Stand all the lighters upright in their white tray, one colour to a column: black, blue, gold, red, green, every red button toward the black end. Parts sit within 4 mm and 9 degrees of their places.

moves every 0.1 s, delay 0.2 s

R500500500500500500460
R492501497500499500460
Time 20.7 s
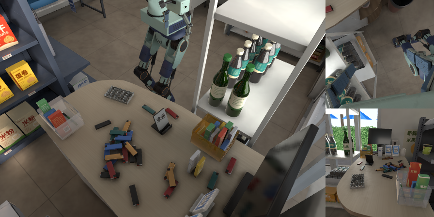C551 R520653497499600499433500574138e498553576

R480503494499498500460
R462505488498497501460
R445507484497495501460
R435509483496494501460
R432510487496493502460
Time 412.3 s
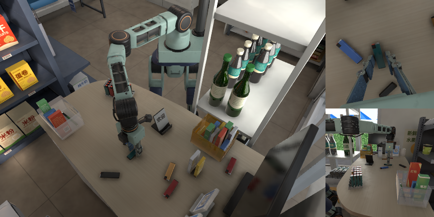C551 R473706359499600499577500437034e461635444

R558498467500487500500e550500463
R557499468500487500500e555502466
R552502471499489501500e553503472
R531507482499494501500
R510509494499498500500
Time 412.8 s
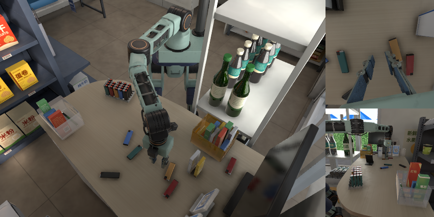C551 R504704341500600500590501457034e488636426

R499506499
R498502500
hold
hold
R500505500
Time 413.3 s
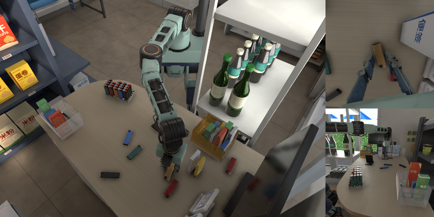C551 R509707338499600500592501460034e491638424

R500510500500499500500
R500511500
R500507499500500500480
R500504500
hold
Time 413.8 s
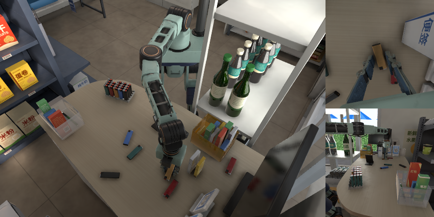C551 R509710338499600500592501461033e491639424

R499501500
hold
hold
R500499500
R500491500
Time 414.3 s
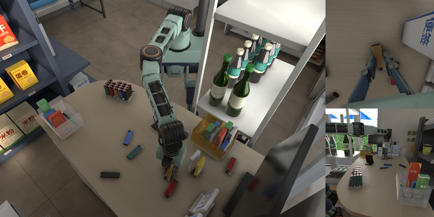C551 R509710338499600499592501461022e491639424

R499483501500503500500
R495483506500518500500e489494505
R492489511500534500500
R490496514500541500500
R489499514500543500500e479498510
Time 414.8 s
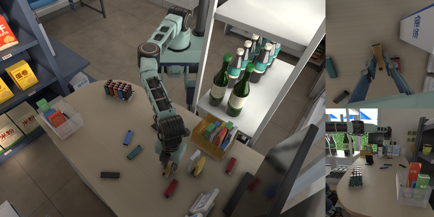C551 R507704341499600499578500438022e487636426

R489500514500544499500e479499511
R490500514501543499500e482499511
R489500514501544500500e483500511
R489501514501544500500
R489501514501544500500
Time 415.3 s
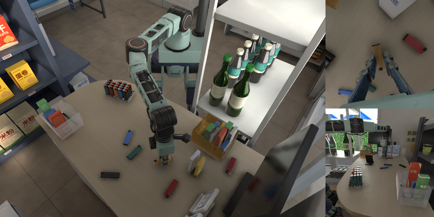C551 R501704349499600499507499400022e475635433

R489500515500545500500e484497511
R489500515500545499500e483500512
R489501514500544499500e485500511
R490505514501543500500e487500511
R491509513501538500500e488501511
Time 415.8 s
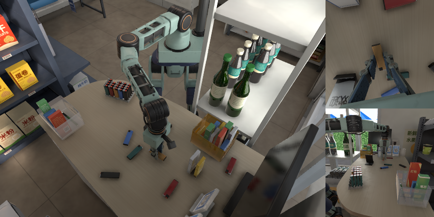C551 R495705357499600499429498429022e466634440

R494510507500523500500
R498510502500508499500
R500509500
R500507500500500500511
R500504500
